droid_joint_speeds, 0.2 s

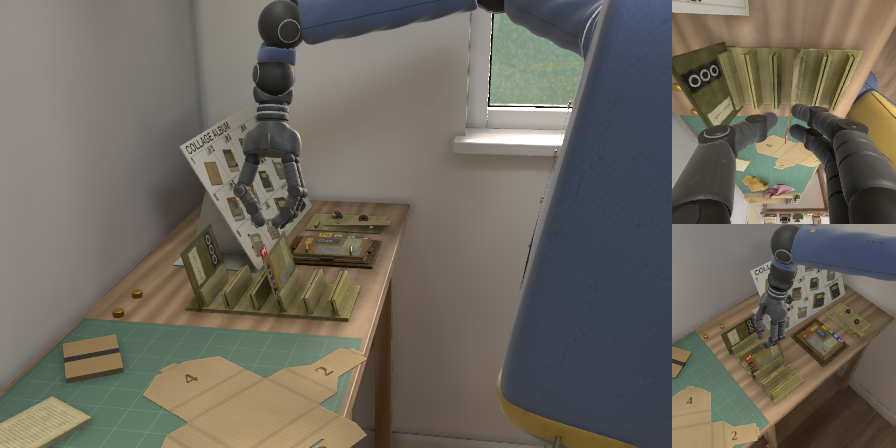R joints 104 46 -109 99 -70 26 -54, 758 -223 163, -15 32 -93, -94 -34 3, 16, tips 0 -20 177, 15 19 178, -15 19 178. Torso joints 673. Base. Camera -86 861 654, 51 -79 -35, -85 -53 -2

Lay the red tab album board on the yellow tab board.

[0.02, -0.06, 0.00, 0.02, -0.02, -0.04, -0.09, 0.89, 0.000, 0.000, 0.000, 0.000, 0.000, 0.000, 0.000, 0.000, 0.000, 0.000, 0.000, 0.000, 0.00]
